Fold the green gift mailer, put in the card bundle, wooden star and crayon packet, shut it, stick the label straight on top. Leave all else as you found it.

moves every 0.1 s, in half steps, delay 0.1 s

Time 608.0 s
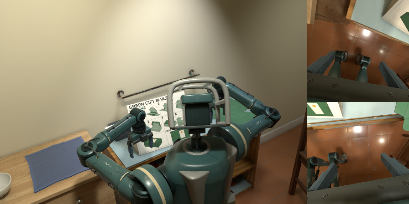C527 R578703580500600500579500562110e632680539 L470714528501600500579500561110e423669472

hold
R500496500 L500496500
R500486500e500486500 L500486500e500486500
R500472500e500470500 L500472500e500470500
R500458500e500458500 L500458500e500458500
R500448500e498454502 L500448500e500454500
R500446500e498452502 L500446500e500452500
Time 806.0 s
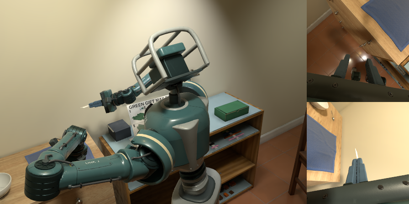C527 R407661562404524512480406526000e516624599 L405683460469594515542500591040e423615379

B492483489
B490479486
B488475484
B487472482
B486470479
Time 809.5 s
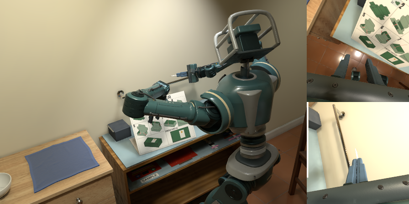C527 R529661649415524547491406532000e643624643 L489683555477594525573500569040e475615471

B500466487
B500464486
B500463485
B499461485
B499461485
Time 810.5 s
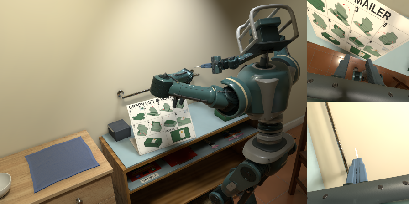C527 R574661682420524555494406533000e685624662 L524683592479594528580500560040e501615510

B500461485
B499462486
B499464486
B499465487
B500468488
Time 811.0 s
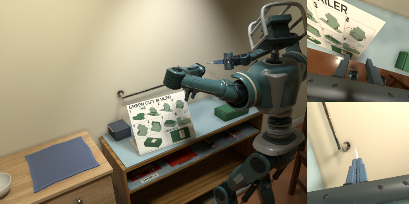C527 R597661696423524560496406533000e708624671 L543683609481594529583500556040e515615528

B500470489
B500473489
B500476490
B500479492
B500482494
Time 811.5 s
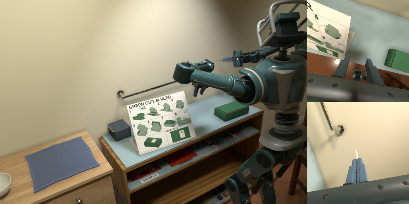C527 R615661706426524562497406533000e725624677 L557683621482594529585500553040e527615542

B499485495
B500489495
B500492496
hold
hold
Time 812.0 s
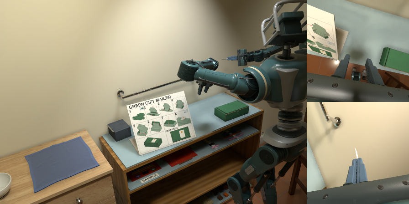C527 R622661710427524564498406533000e733624679 L563683626483594530586500551040e533615548

hold
hold
hold
hold
hold
E503502
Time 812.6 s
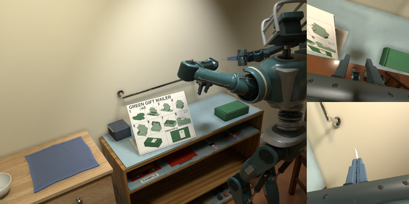C527 R622661710427524564498406533000e733624679 L563683626483594530586500551040e533615548

E519516
E545540
E571562
E580570
E566558
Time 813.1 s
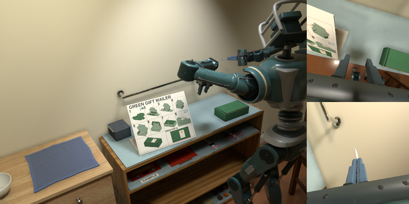C527 R622661710427524564498406533000e733624679 L563683626483594530586500551040e533615548

hold
hold
hold
hold
hold
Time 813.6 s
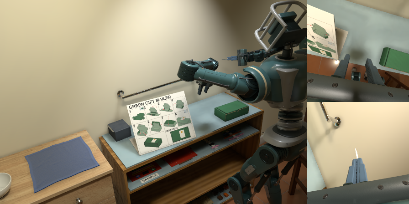C527 R622661710427524564498406533000e733624679 L563683626483594530586500551040e533615548

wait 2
R506534468500490500500 L532518528498502499472
R511570435499480502500 L564538554496502498500
R517590421499474502500 L584548571496502498500e525480640
R515586420499474502500 L584546571496502498500e534490635
R515586415499474502500 L581544567497504497500e543504628
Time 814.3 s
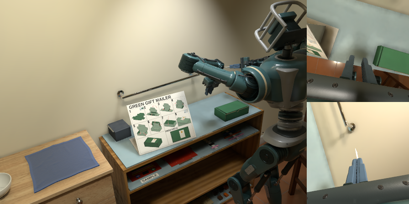C527 R624674697418523553494406533000e737632679 L576691637484595527586500550015e536612567

R514586417499474502500 L578544568e548514616
R515586420497474501500 L580546569499502497500e554522611
R515586420497472501500e515562489 L582546570497504497500e559528604
R516588418499474502500 L582544570
R516588422500476500500 L580544569498504499500
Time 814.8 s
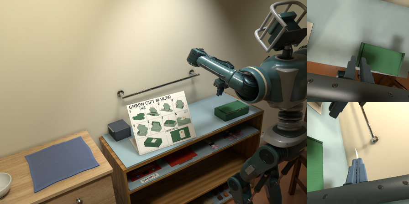C527 R628697676408523532488406532000e741647677 L598702654486596525588500548012e550616597

R513592432500478500500 L580546569496502498500
R510594450499482502500 L578544568497502497500e574542569
R504578469 L580546569497504497500
R501550487500496500500 L575542565
R501522498 L548526541
